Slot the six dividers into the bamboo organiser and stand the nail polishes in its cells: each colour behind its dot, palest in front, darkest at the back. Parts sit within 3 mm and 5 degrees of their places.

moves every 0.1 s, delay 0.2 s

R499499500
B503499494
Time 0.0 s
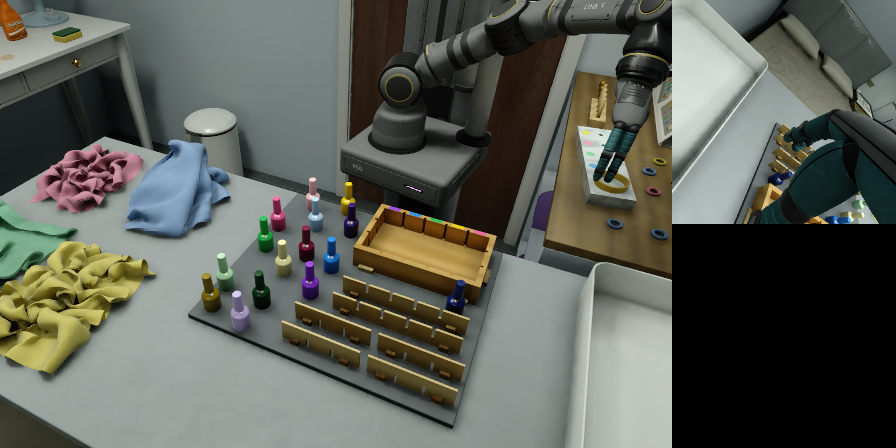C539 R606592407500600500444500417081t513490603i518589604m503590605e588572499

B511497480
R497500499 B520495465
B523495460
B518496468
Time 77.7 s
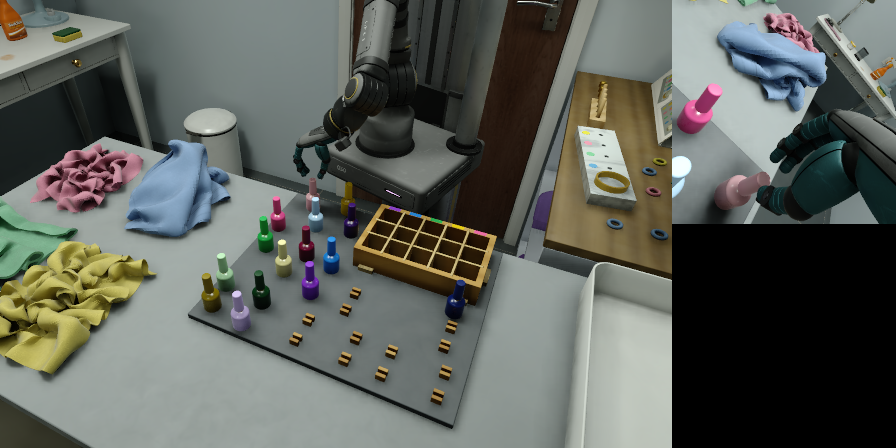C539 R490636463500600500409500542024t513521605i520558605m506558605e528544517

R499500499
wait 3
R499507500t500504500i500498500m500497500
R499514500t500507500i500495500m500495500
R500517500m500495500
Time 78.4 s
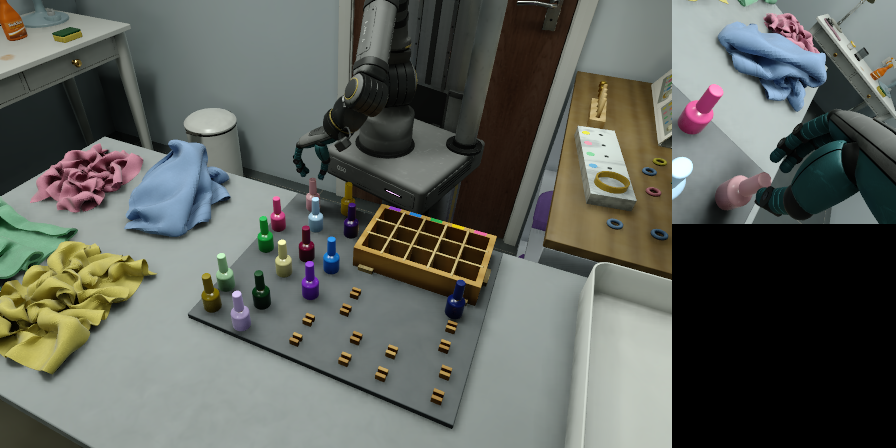C539 R489636462500600500409500542024t513521605i520558605m506558605e528544517

R500513500t500506500i500495500m500495500
R500508500t500505500i500495500m500495500
Rt500505500i500495500m500495500
Rt500500499i500495500m500500499
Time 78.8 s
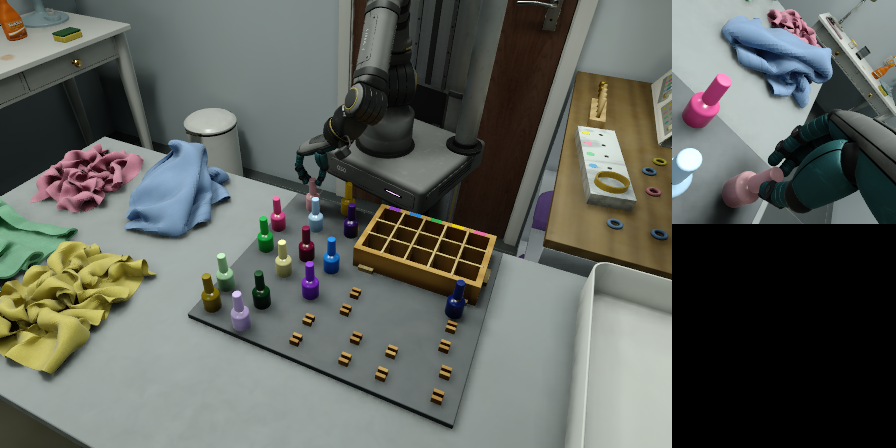C539 R490641462500600500409500542013t513527605i520553605m505553605e529544513

Rt501506498i500498499m500498499
Rt501512496i499497498m500496498
R499499500t501514496i499496498m499494498
R499491500t501511497i499497499m499495499
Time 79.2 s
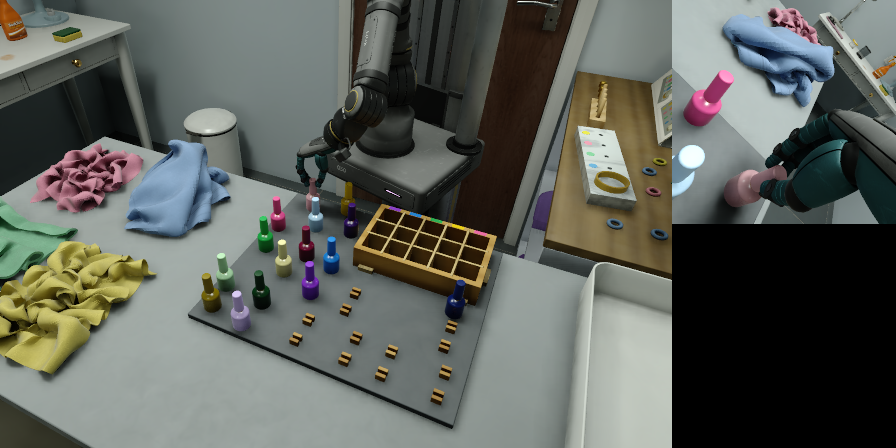C539 R490641462500600500409500542009t513528605i520550606m506551605e529544512

R499480500t501509497i499496499m500495498
R499464500t501509497i499495498m500495498
R500453499e490501532
R505452497500498500500t501510496
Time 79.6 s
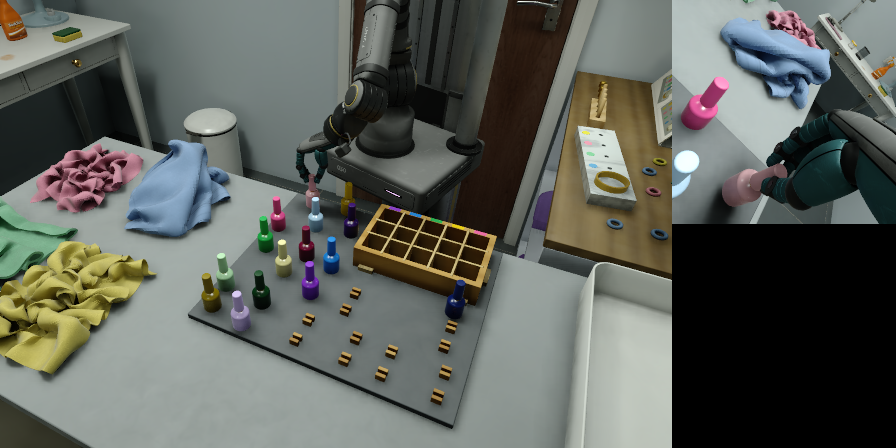C539 R490638462500600500409500542008t513530604i520551605m505551606e529544515

R512459493501495500500t501512496i499494498m500494497
R528472485501492500500t501513495m500493497
R543484478501489500500
R554494472500487500500
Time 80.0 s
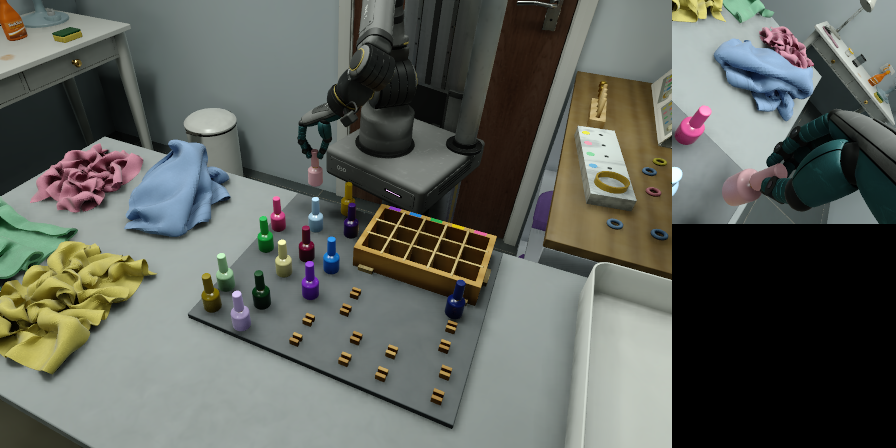C539 R492622461500600500408500539008t513530604i520551605m505550605e525544525

R558499471500485500500
R559502470500485499500
R559504470500485499500
R559506470500485499500
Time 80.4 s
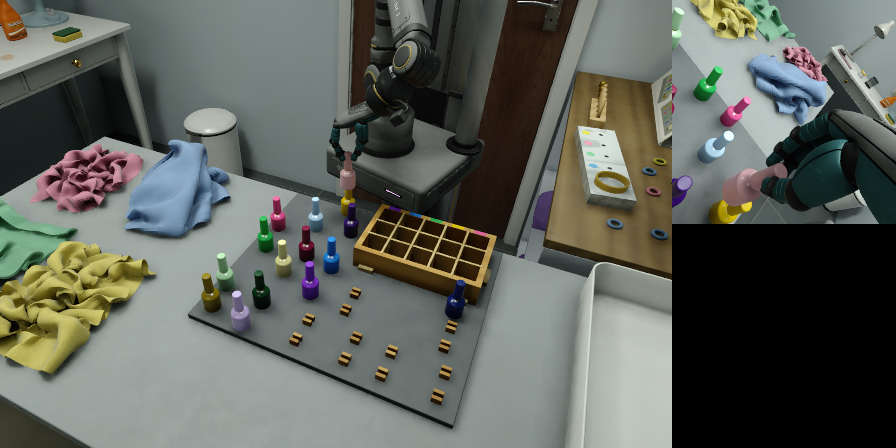C539 R511619452499600500403499523007t513530604i521551605m505550605e527544522

R559507470500485499500
R559508470500485499500
R558508470499485499500
R559508470499485499500
